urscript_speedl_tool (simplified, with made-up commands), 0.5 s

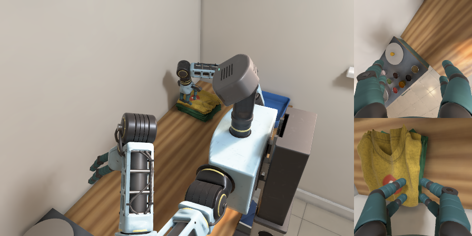R 34 883 1240, 13 97 20, -55 24 -80, 25, tips 19 -21 131, 19 21 131, -19 21 131, -19 -21 131. L -185 587 478, -39 91 16, 92 37 16, 112, tips 19 66 131, 19 -66 131, -19 -66 131, -19 67 131. Base. Camera 987, -3 63 77, 100 4 0

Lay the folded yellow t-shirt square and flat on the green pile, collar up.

right: speedl(in_tool([-0.001, 0.006, 0.024, 0.00, 0.00, 0.00]), a=5)
right: rq_move(197)
right: set_thumb([0.000, 0.000, 0.000])
right: set_index([0.000, 0.000, 0.000])
right: set_middle([0.000, 0.000, 0.000])
right: set_ring([0.000, 0.000, 0.000])
left: speedl(in_tool([0.000, 0.000, 0.000, 0.00, 0.00, 0.00]), a=5)
left: rq_move(0)
left: set_thumb([0.000, 0.000, 0.000])
left: set_index([0.000, 0.000, 0.000])
left: set_middle([0.000, 0.000, 0.000])
left: set_ring([0.000, 0.000, 0.000])
set_base([0.000, 0.000, 0.000])
